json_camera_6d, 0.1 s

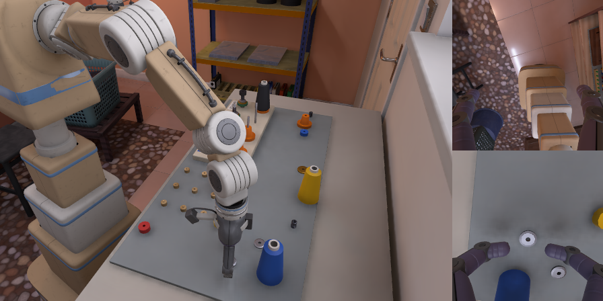R 10 227 678, 0 80 60, 11 -60 79, 41, tips 0 -29 130, 0 29 131. L -426 -454 1309, 0 80 60, 82 35 -46, 126, tips 0 75 146, 0 -74 147. Base. Camera 1480, 0 -80 -60
{"right": {"position": [0.010, 0.227, 0.678], "rotation": [-0.994, -0.065, 0.088, 0.109, -0.600, 0.792], "gripper": 0.041, "thumb": [0.000, -0.029, 0.130], "index": [0.000, 0.029, 0.131]}, "left": {"position": [-0.426, -0.454, 1.309], "rotation": [0.575, -0.494, 0.652, 0.818, 0.346, -0.460], "gripper": 0.126, "thumb": [0.000, 0.075, 0.146], "index": [0.000, -0.074, 0.147]}, "base": [0.000, 0.000, 0.000]}

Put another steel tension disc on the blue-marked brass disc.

{"right": {"position": [0.009, 0.237, 0.687], "rotation": [-0.994, -0.066, 0.088, 0.110, -0.600, 0.793], "gripper": 0.035, "thumb": [0.000, -0.024, 0.129], "index": [0.000, 0.025, 0.129]}, "left": {"position": [-0.426, -0.454, 1.309], "rotation": [0.576, -0.494, 0.651, 0.818, 0.346, -0.460], "gripper": 0.126, "thumb": [0.000, 0.075, 0.146], "index": [0.000, -0.074, 0.147]}, "base": [0.000, 0.000, 0.000]}
